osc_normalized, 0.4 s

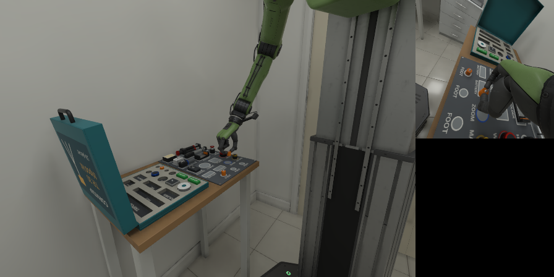R 116 -388 862, 0 5 -100, 100 1 0, 5, tips 18 32 106, 18 60 108, 7 45 63, -10 43 56. Base. Camera 584 243 1159, -48 -83 -27, -86 51 -6

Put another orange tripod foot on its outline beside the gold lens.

[0.000, 0.000, 0.000, 0.000, 0.000, 0.000, 1.00, 0.000, 0.000, 0.000, 0.000, 0.000, 0.000, 0.000, 0.000, 0.000, 0.000, 0.000, 0.000, -0.618, -0.039, 0.208]
